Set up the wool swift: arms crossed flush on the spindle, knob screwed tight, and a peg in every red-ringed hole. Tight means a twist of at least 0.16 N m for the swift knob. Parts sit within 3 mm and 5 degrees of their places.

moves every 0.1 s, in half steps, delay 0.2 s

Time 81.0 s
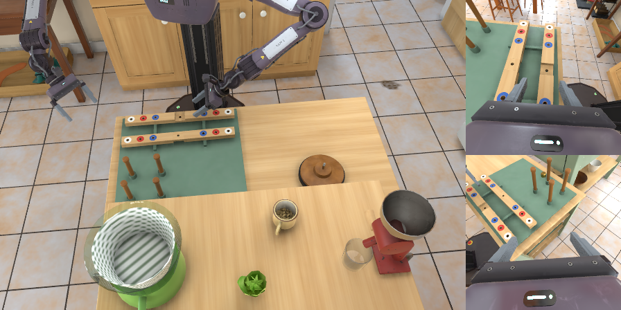C555 R355772493555571455442494419110e316698597 L454796515425565493491501600066e567717552

hold
hold
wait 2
L491510502500500500494
L484522502
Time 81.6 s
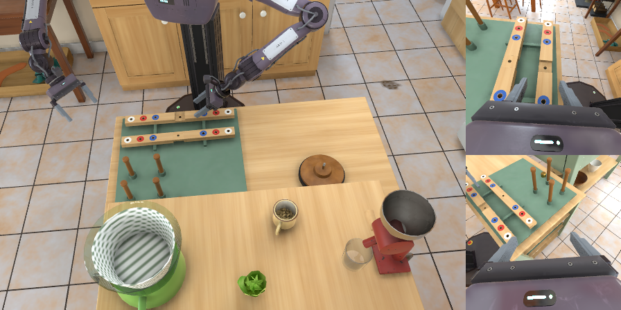C555 R355772493555571455442494419110e316698597 L454797516425566494492500600066e567718552

L477530503
L474532503
L474532503
L477530503
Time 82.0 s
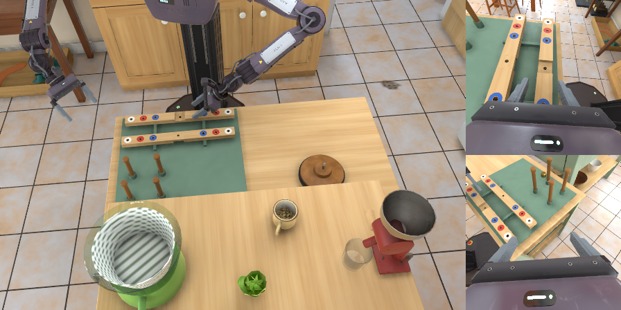C555 R355772493555571455442494419110e316698597 L451802516425566494492500600060e564723551

L484522502
L490514503
L497508502
hold
